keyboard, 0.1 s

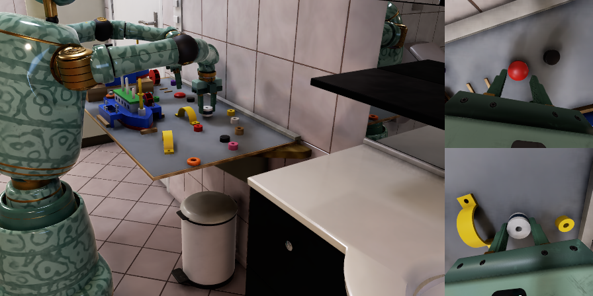R -51 527 1566, 0 100 0, 84 0 55, 43. L -185 502 1834, 13 99 1, 5 0 -100, 49. Base. Camera 1331, 1 40 91, 100 -2 0

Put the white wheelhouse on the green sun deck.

R> a10 r16 s2 x3
